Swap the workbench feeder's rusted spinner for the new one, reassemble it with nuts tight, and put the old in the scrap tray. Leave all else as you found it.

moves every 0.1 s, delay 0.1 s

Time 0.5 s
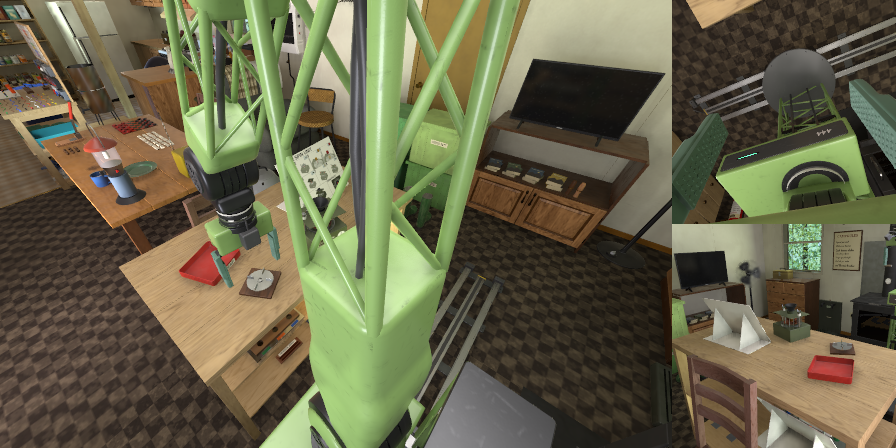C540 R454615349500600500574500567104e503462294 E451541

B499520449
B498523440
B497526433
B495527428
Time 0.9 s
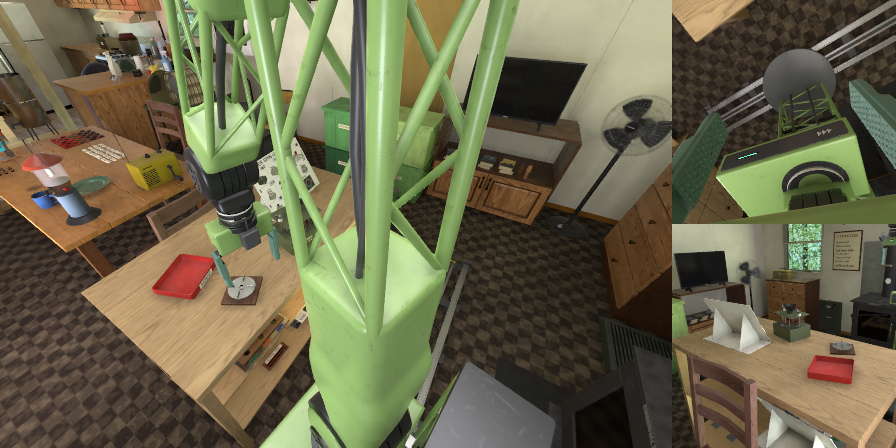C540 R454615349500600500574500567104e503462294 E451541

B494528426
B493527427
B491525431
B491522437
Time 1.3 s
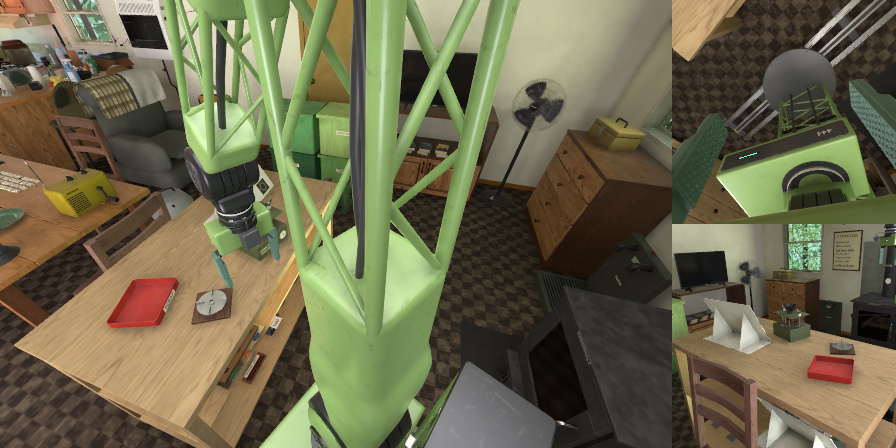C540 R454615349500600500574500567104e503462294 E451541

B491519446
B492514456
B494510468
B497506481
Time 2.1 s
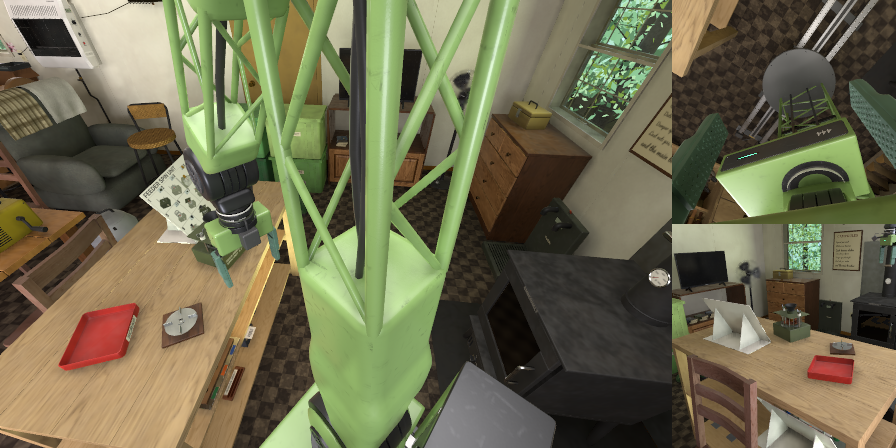C540 R454615349500600500574500567104e503462294 E451541

hold
hold
E504500
E523501
E554503
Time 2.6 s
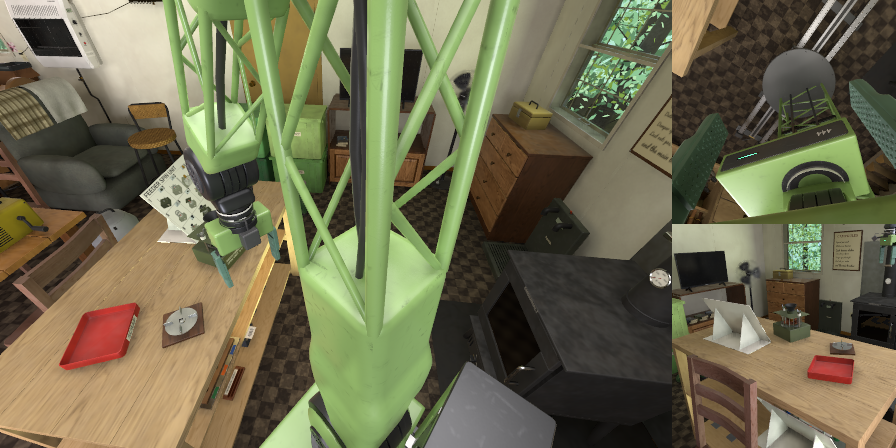C540 R456615350500600500575500566104e503462294 E452541

E587505
E610507
E616507
E605506
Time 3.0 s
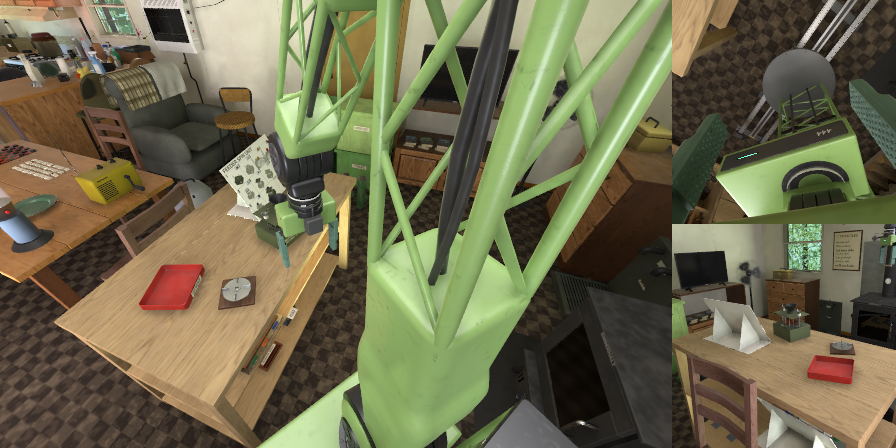C541 R502614358500600500594500534104e526462289 E473542

E576505
hold
hold
hold
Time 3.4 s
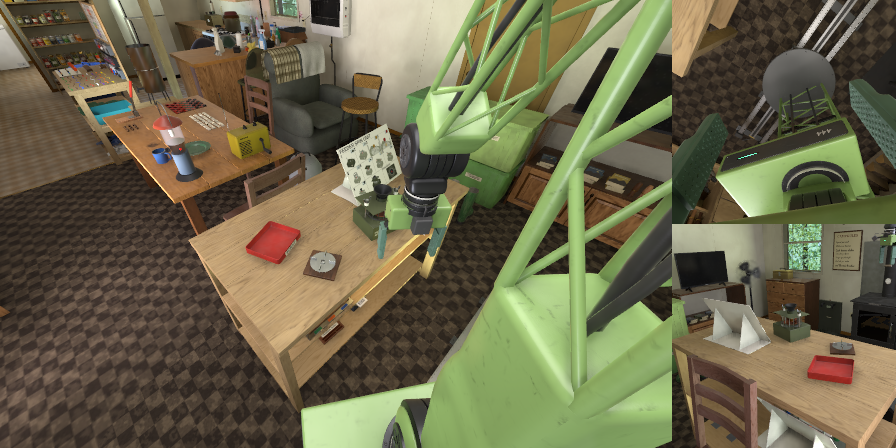C542 R542614351500600500600500503104e544461278 E491543

hold
hold
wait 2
R501503508500500500492
R502506518
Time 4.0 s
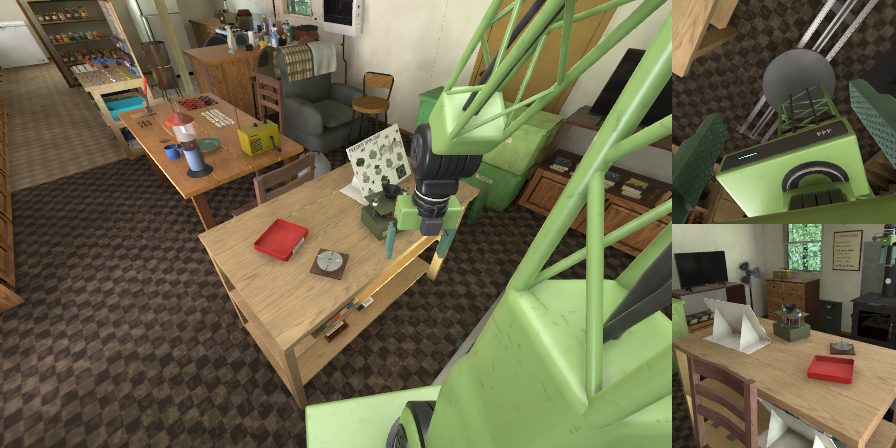C543 R543614351500600500600500502104e544461279 E492543

R503510532500501500500
R505513541
R506514547501502500500
R506515549
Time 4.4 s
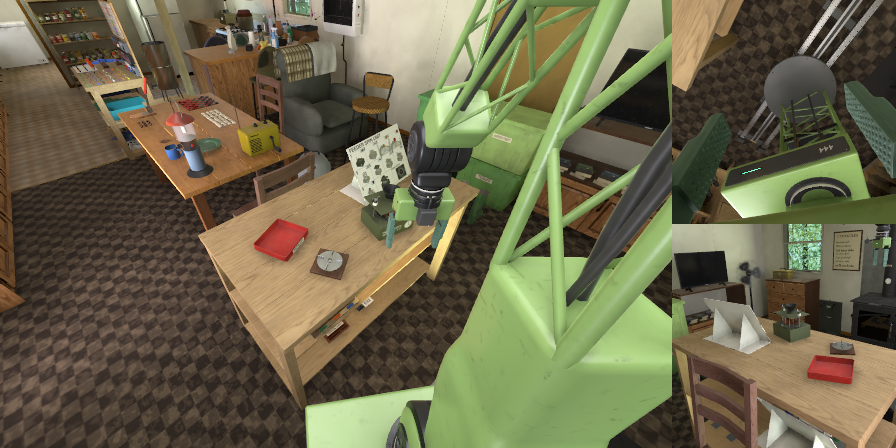C543 R545619366500600499600500501096e545464299 E492543

R505515549500501500500
R505516550500502500500
R506516550501502500500
R506515549501502500500
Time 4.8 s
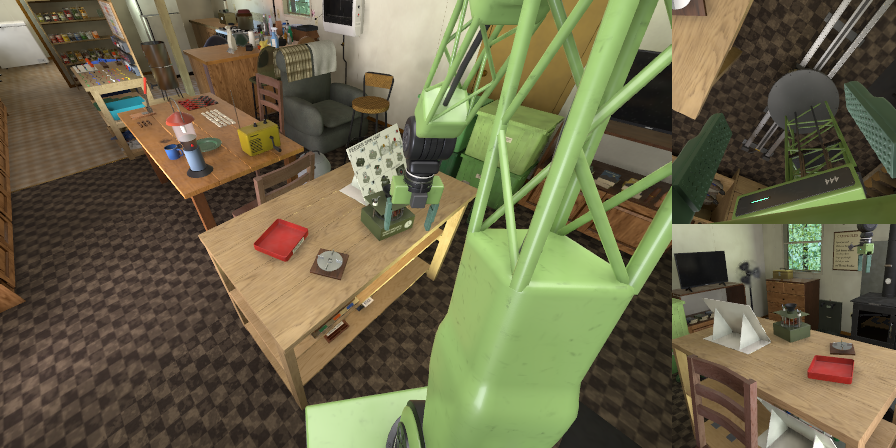C543 R548626388500600499600500498096e546470322 E492543

R506515550501502500500
R506516550501502500500
R506516549501502500500
R506515550501502500500
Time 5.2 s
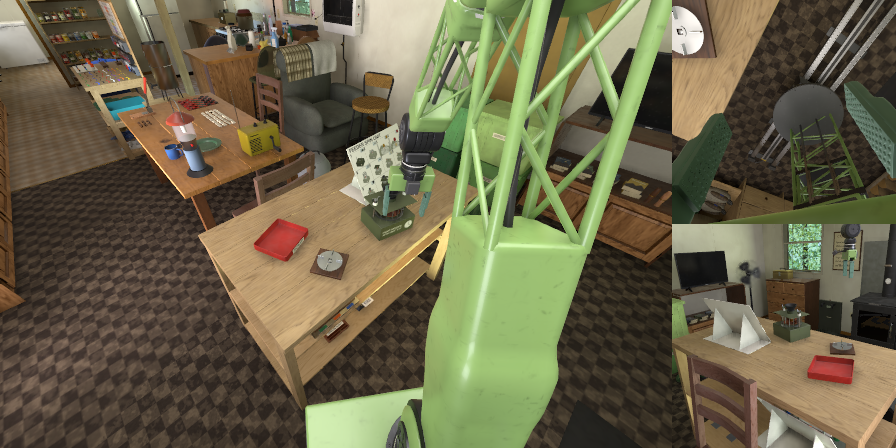C543 R550632410500600500600500495096e548478343 E492543

R505515550501502500500
R505515549500502500500
R506515549500502499500
R506516550501502499500
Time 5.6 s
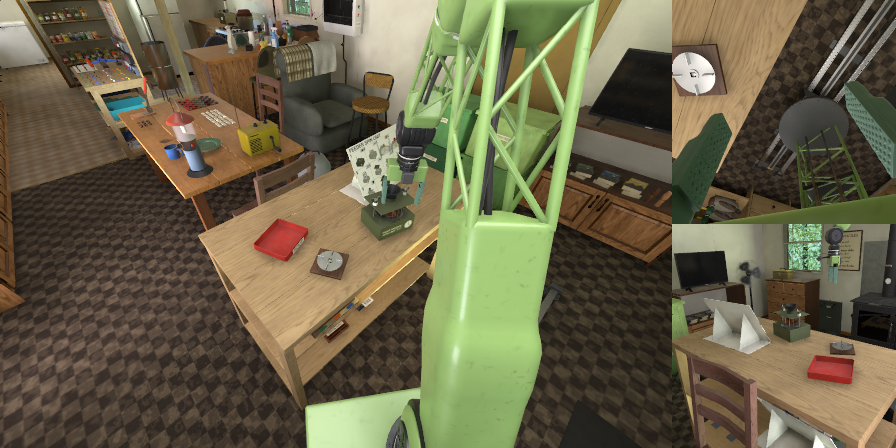C543 R553639432500600499600500492096e549489361 E492543

R505516550501502500500
R505515549501502500500
R506515549501502500500
R506515549
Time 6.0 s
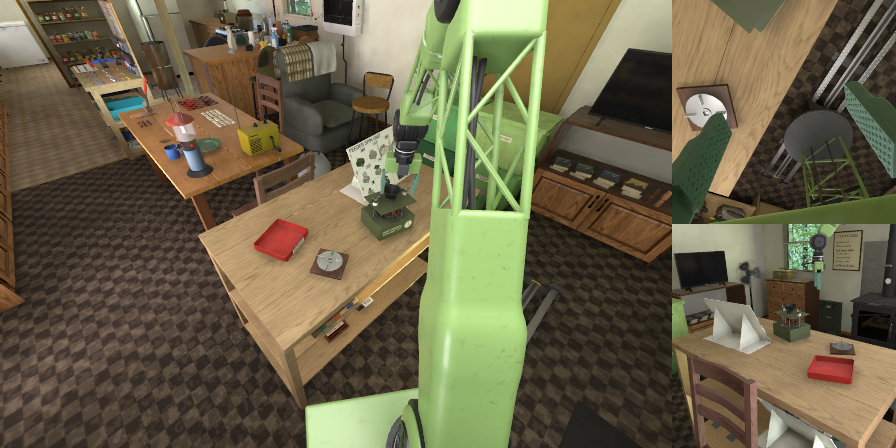C543 R555646454500600499599500489096e551500377 E492543

R506516550501501500500
R505516550501502500500
R505515547
R505514543501501500500
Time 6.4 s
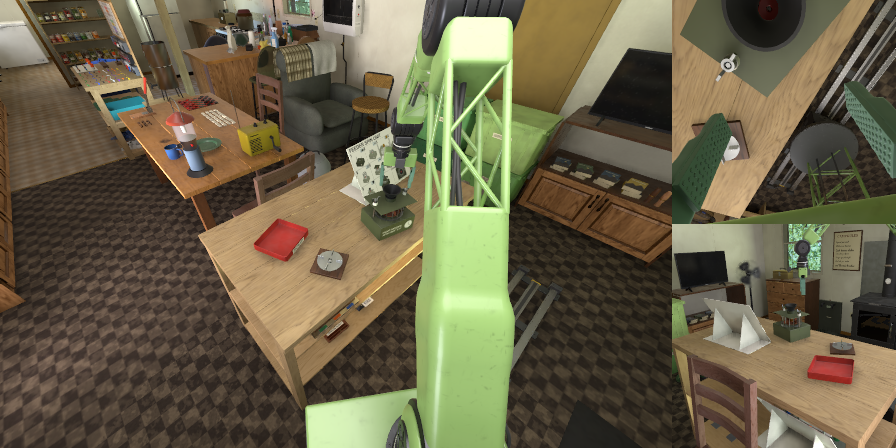C543 R557653476500600500599500486096e552514392 E492543

R504510532
R503506520
R502502509
R501500503500501500500
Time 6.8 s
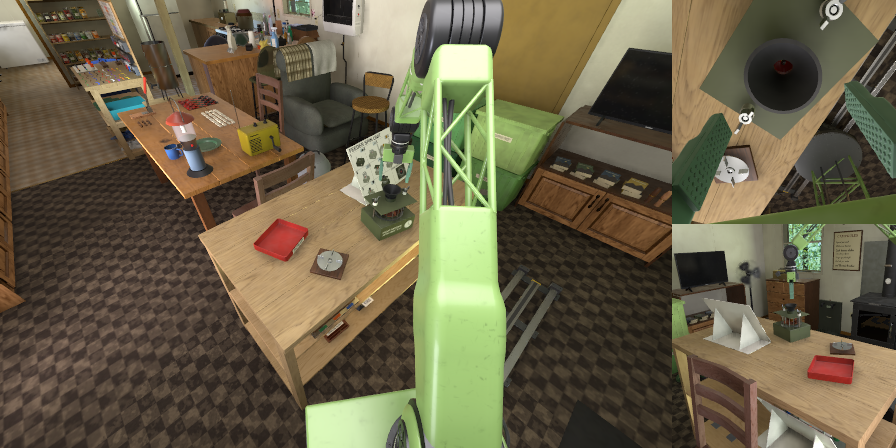C543 R559657488500600500599500486096e553522398 E492543

R500500500
hold
R500501500
R500506500
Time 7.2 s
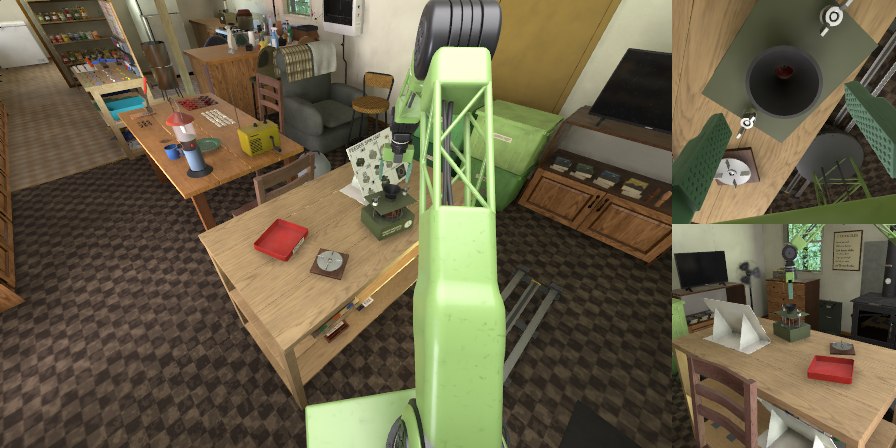C543 R559657489500600500599500485096e553522398 E492543

R500512500
R500518501500501500500
R500522501
R500523500501501500500
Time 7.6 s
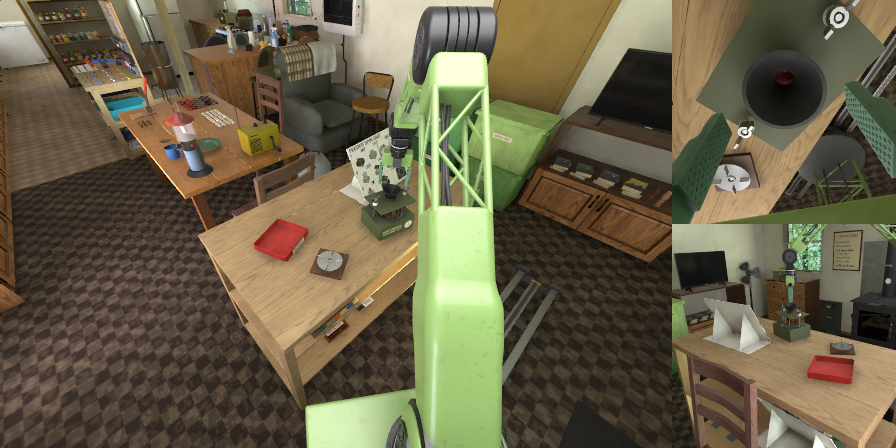C543 R559664489500600500599500484096e553526402 E492543

R500521500
R500517500
R500513501
R500506500
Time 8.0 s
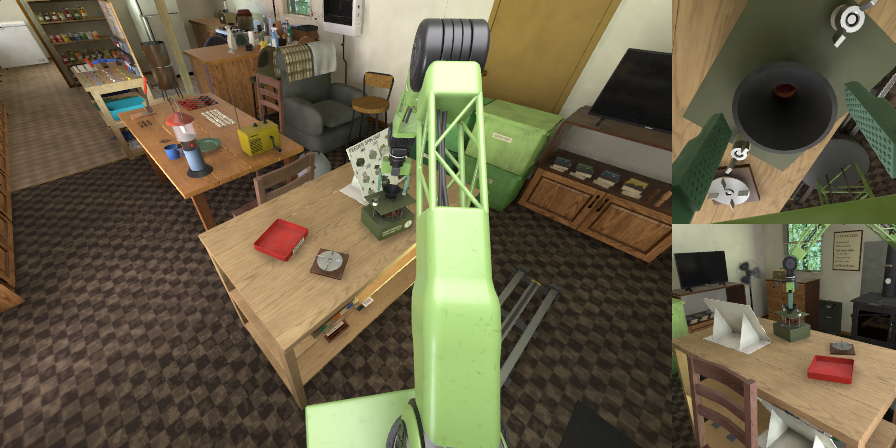C543 R559672489500600500599500483096e554530404 E492543

hold
R500500500500500500477
hold
hold
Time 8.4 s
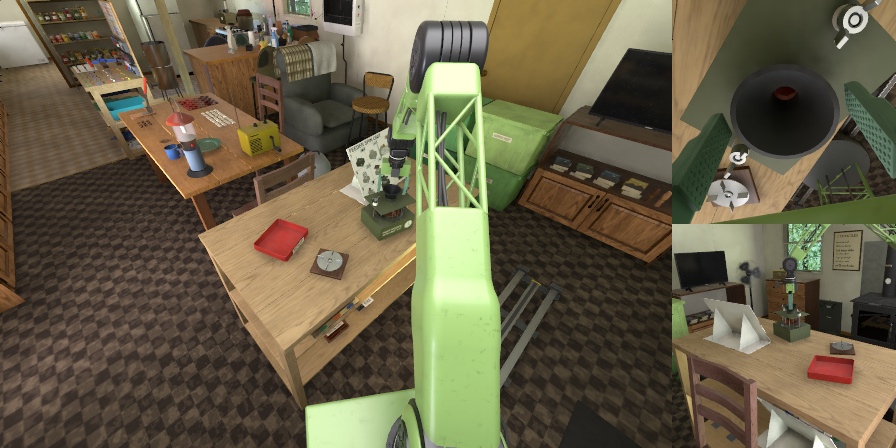C543 R559673489500600500599500483088e554530405 E492543

hold
hold
hold
R500499499500500500494
R500492500
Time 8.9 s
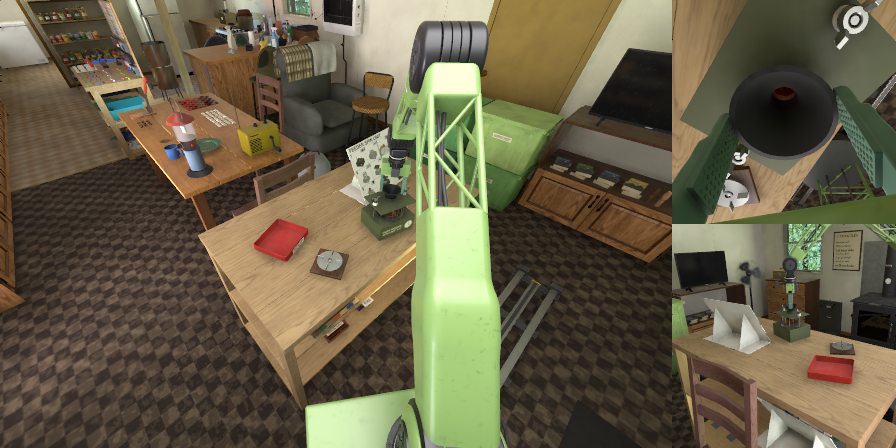C543 R559673489500600501599500483078e554530405 E492543

R500484500
R500481500
R500482500
R500490500
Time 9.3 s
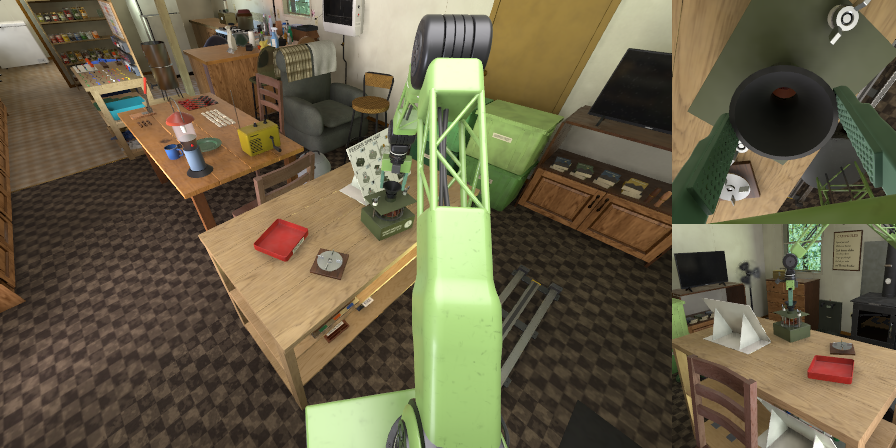C543 R559666489500600501599500483078e553526402 E492543

R500497500
hold
hold
R500491500
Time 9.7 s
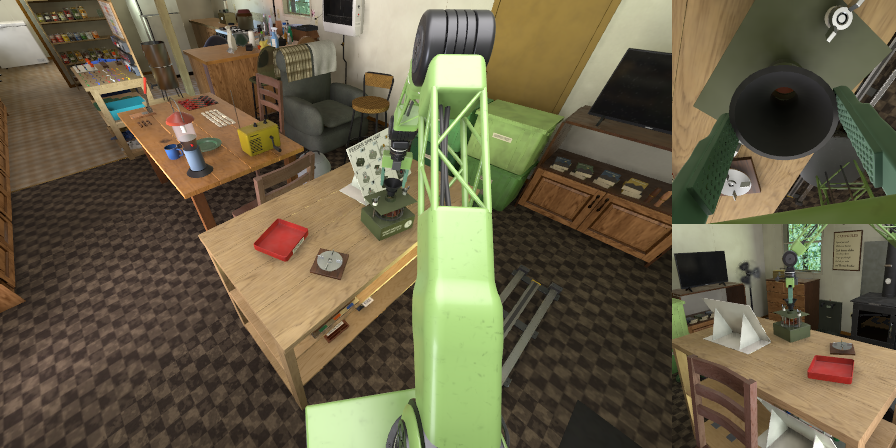C543 R559664489500600500599500483078e553525401 E492543

R496484502
R484483509500499500500
R470487518500498500500
R461495523499497500500
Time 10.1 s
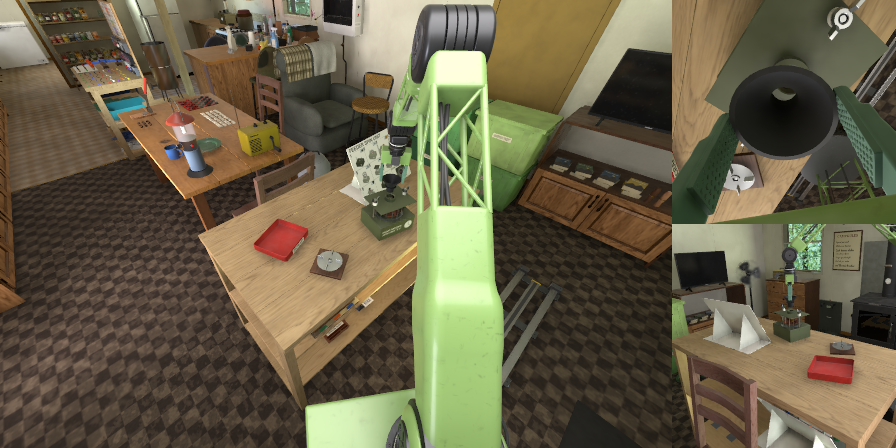C543 R554658492500600500599500484078e549525401 E492543

R457500525500496500500
R457508526500495500500
R458514525500495500500
R463524521501496500500
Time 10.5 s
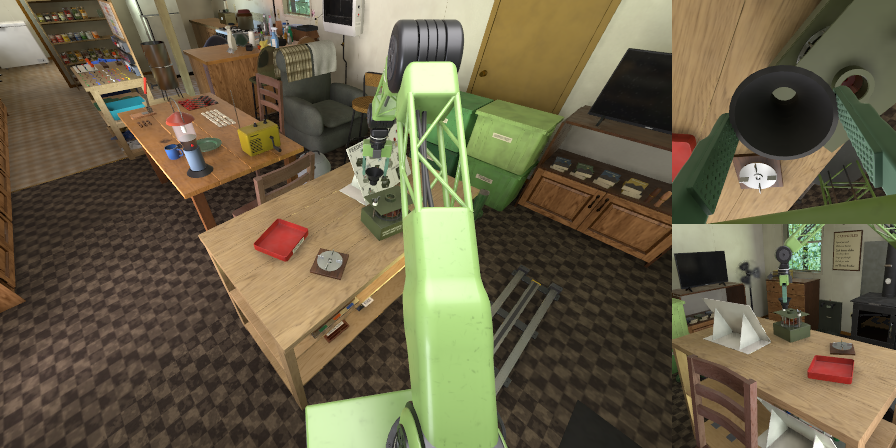C543 R536660503500600499600500491078e538534408 E492543

R469534518501497500500
R478542513
R484547510500499501500
R487548508
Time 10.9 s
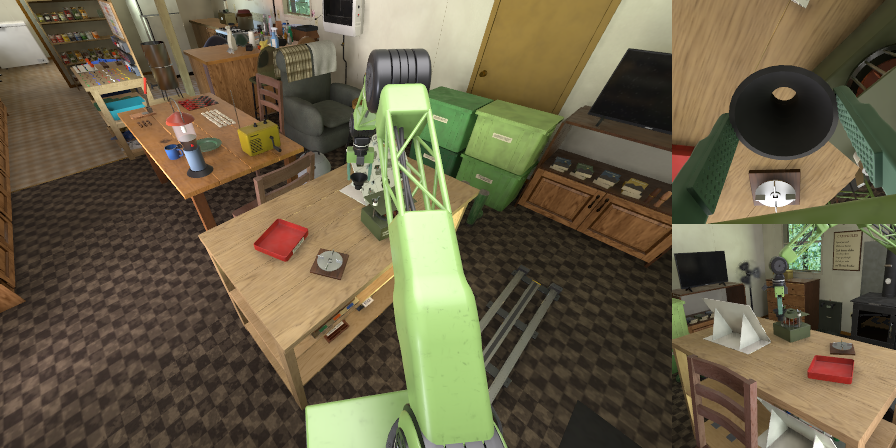C543 R523676510500600500600500494078e531548416 E492543

R487549508501499500500
R487549507
R489545506500499500500
R493537505500499500500
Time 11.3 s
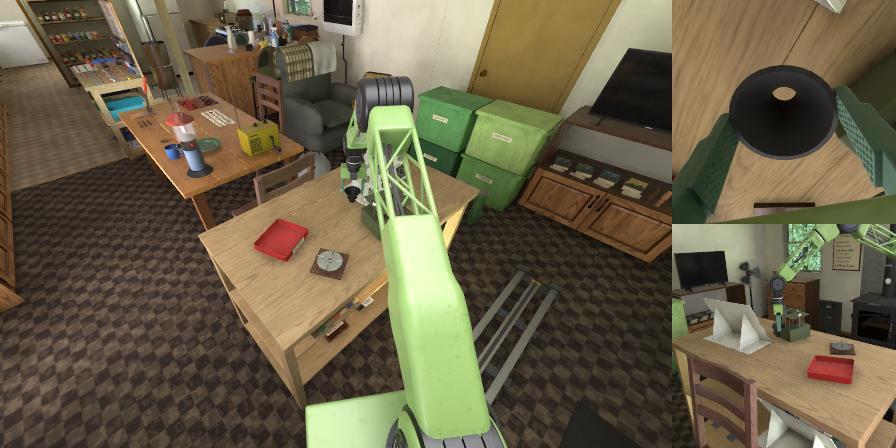C543 R518697513500600500600500496078e527564424 E492543

R496529502
R498519500
R500512500500500500518
hold
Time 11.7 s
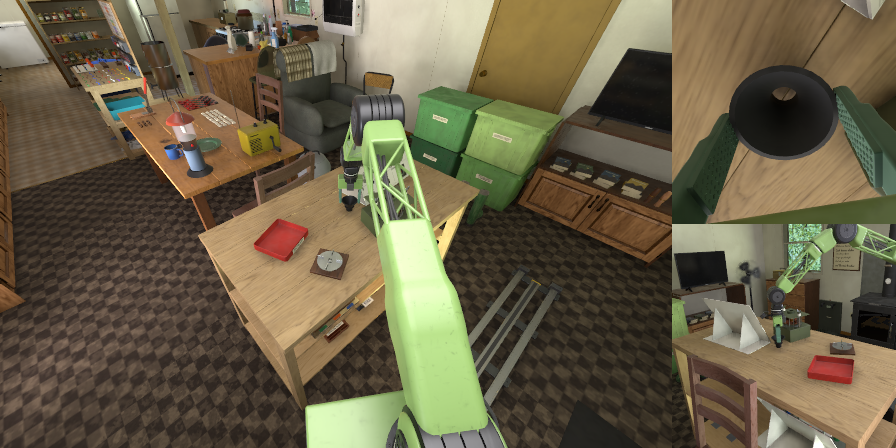C543 R516709514500600500600500497078e526571427 E492543

R500501500
hold
R500500500
hold
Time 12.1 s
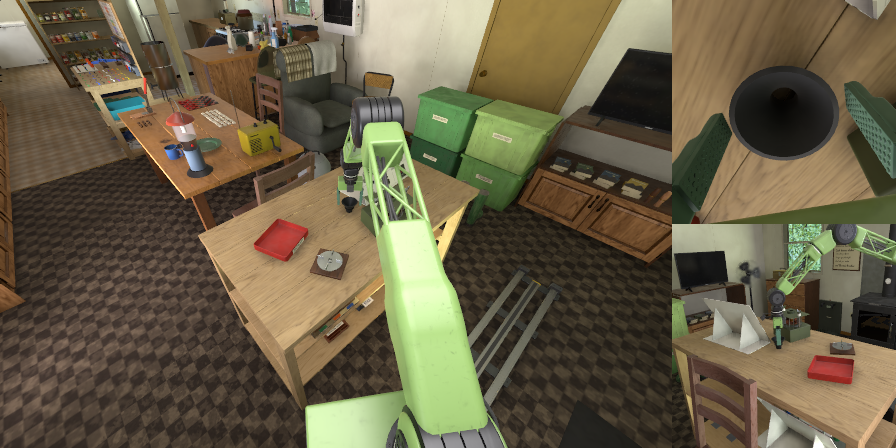C543 R516709514500600500600500497096e526571427 E492543

hold
R500492500
R501482499500499500460
R503470496501498500460
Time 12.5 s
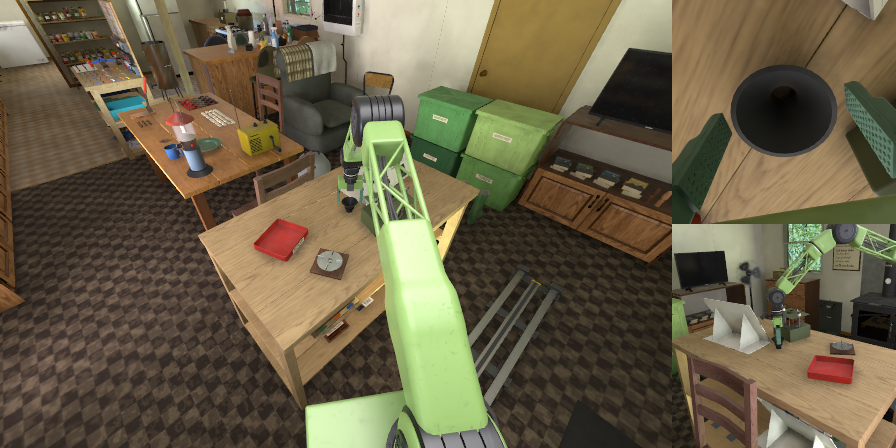C543 R516705514500600500600500497096e526568426 E492543

R505462493500498500460
R507456489500497500467
R510454486500495500500
R512454484499494500500
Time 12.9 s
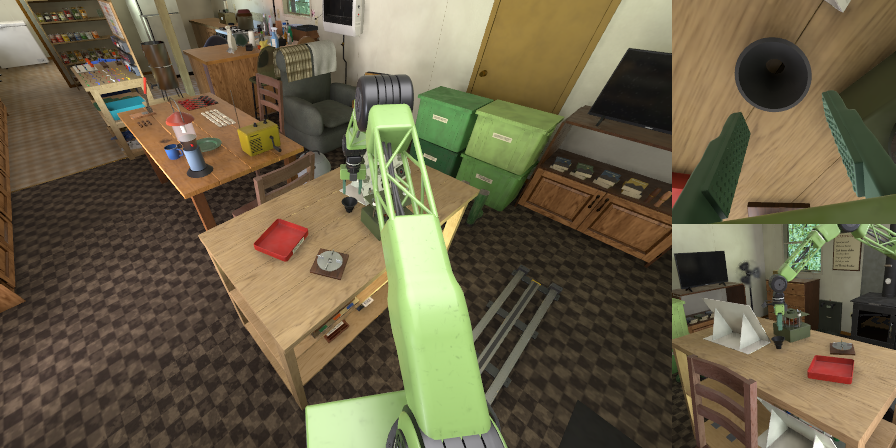C543 R520687509500600501600500502055e529552419 E492543

R513458482499493500500
R519469474500488500500
R525479466500484500500
R529486462499482500500
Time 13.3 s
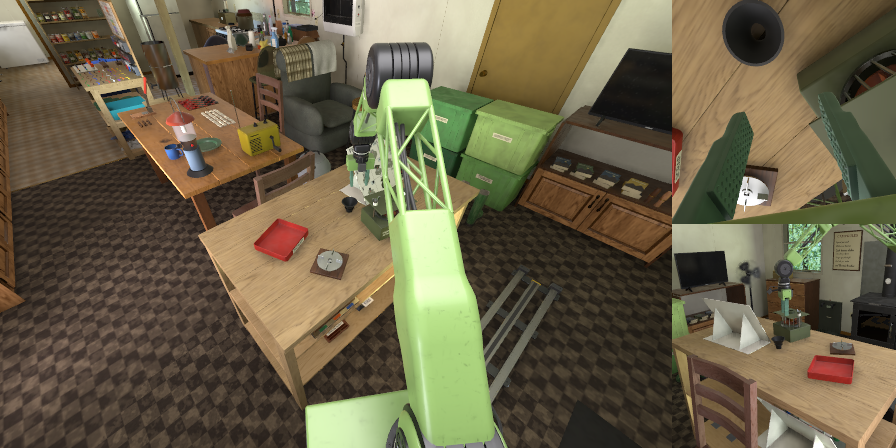C543 R528673498500600501598500520054e534535409 E492543

R528490462499481500500
R527494463499483500500
R524498467500486500500
R516505479500491500500
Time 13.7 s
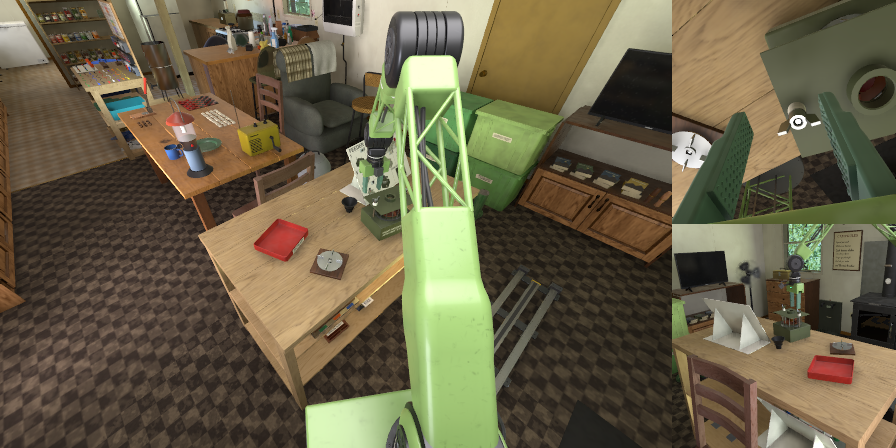C543 R540670482499600501590500544054e542524401 E492543

R508509490
R502508497499499499500
hold
hold
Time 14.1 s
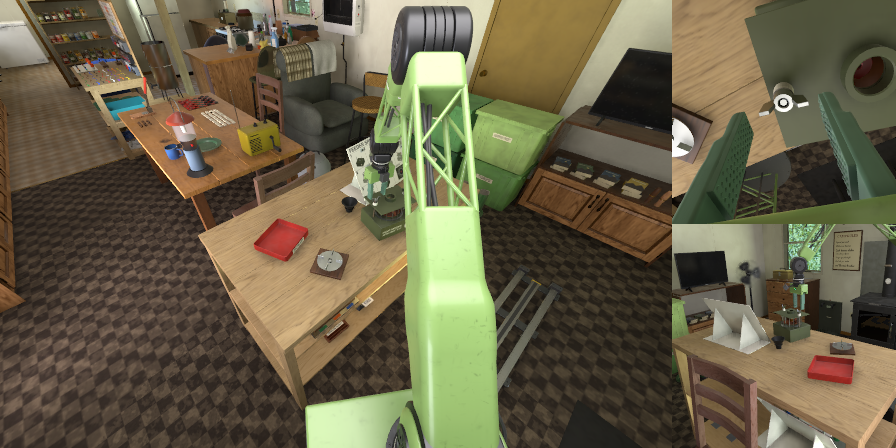C543 R542672479500600500588500548054e543524401 E492543

hold
R499505500
R499510500
R500512501
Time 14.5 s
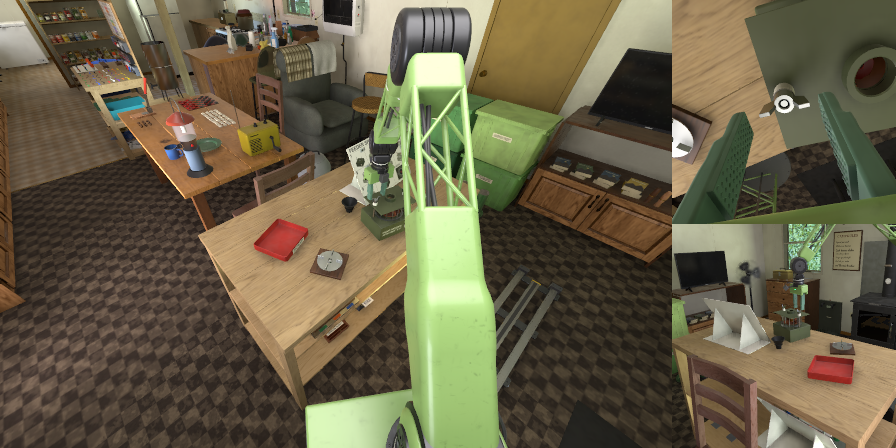C543 R542675479500600500588500547054e542526402 E492543

R500511501
R500506500
hold
R500500500500500500476
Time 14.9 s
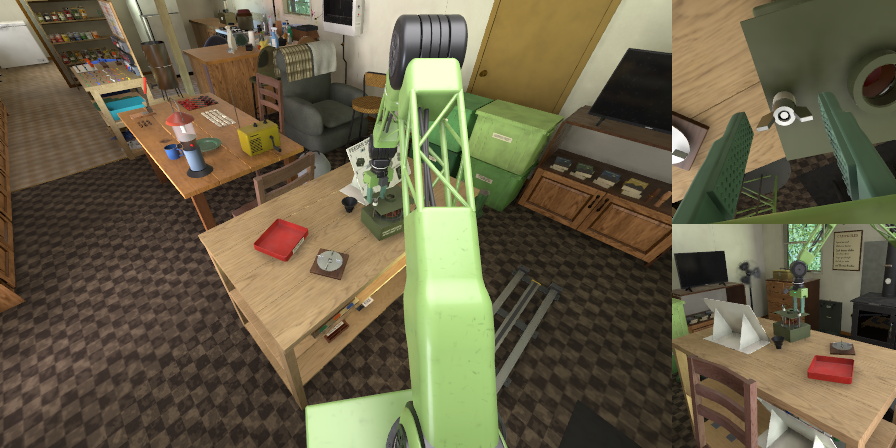C543 R542677480500600500588500547054e542527403 E492543

hold
hold
hold
hold
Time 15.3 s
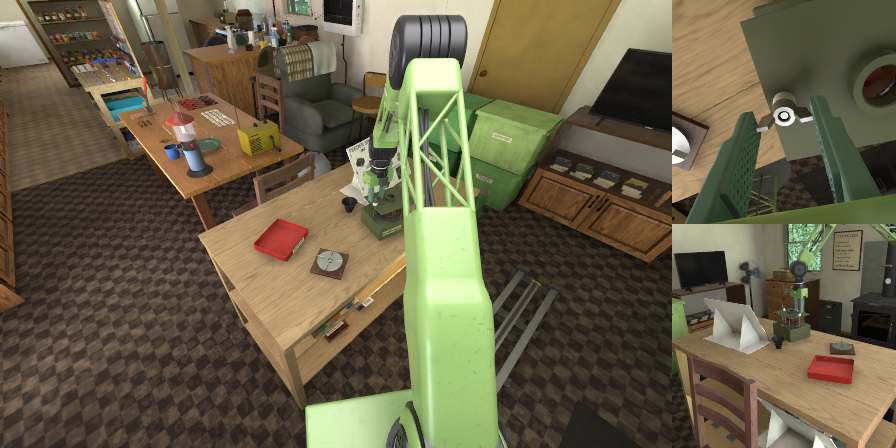C543 R542678480500600500588500547041e542528403 E492543

hold
R500499500500497500500
R500499500500483500500
R500499500500468500500
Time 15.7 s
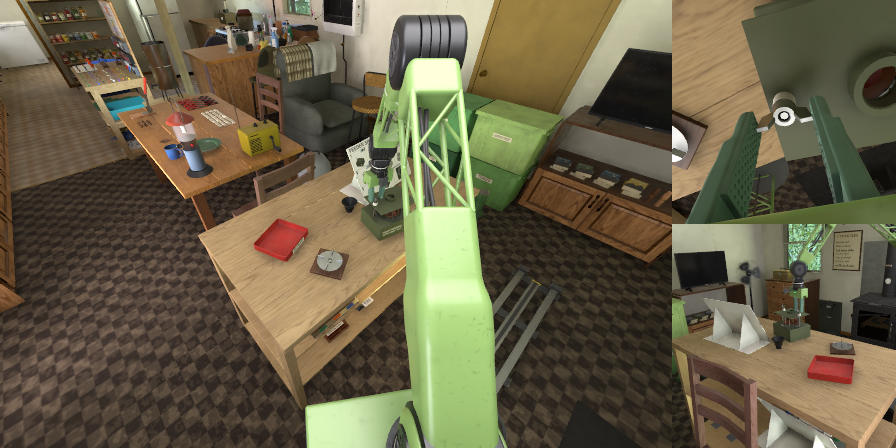C543 R542678480500600500582500557040e542527403 E492543

R500499500500462500500
R500499500500461500500
R500499500500462500514
R500499500500474500500
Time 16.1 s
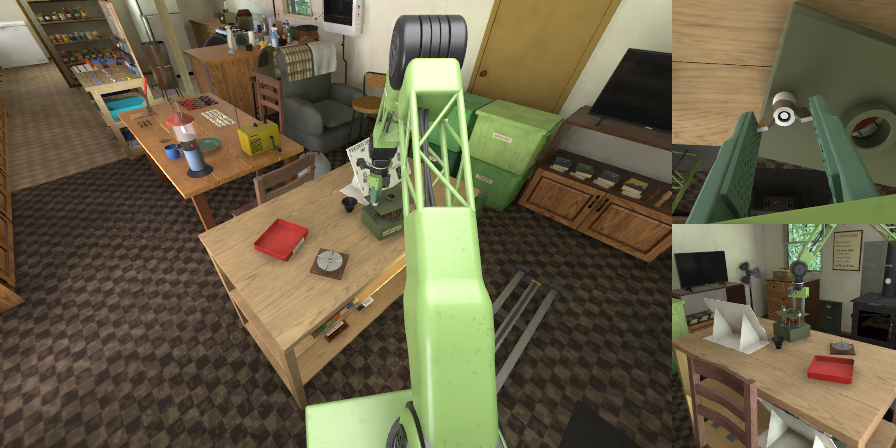C543 R541678480500600500537500593042e542527403 E492543

R500499500500490500500
hold
hold
R494500502
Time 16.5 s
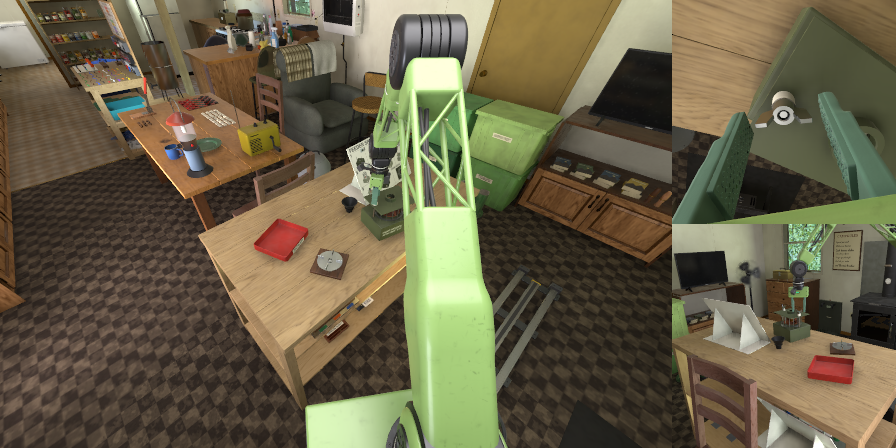C543 R541677480500600500528500596054e542527403 E492543

R486499504
R489499508
R499500510
R512500505500503500500
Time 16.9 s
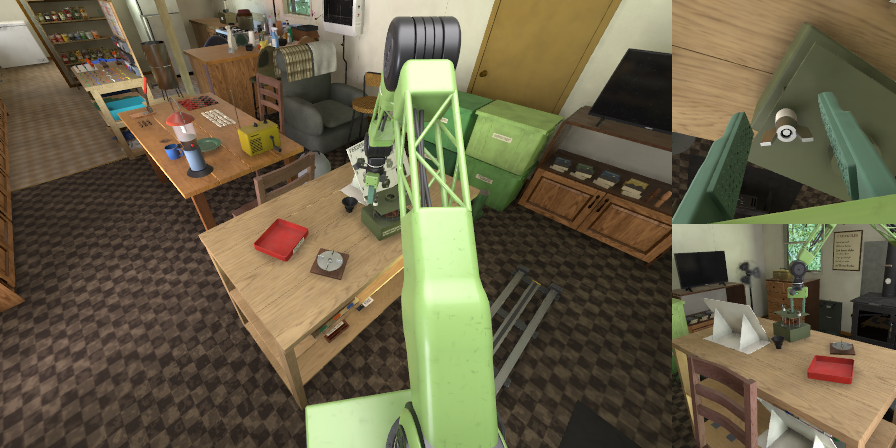C543 R538677483500600500529500596054e540529404 E492543

R521500497500506500500
R527499495500507500500
R527499498500508500500
R522500507500508500500
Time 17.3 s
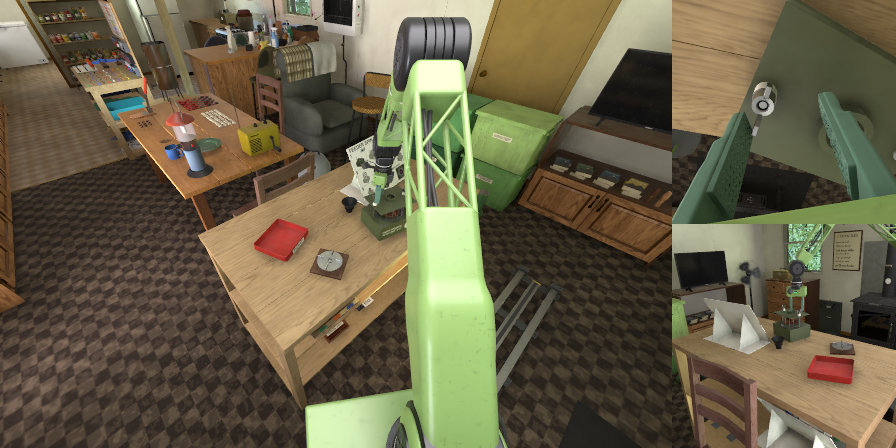C543 R548677482500600500539500592055e547528404 E492543

R515500517500508500500
R504500521500508500500
R493500519500508500500
R484500515500507500500
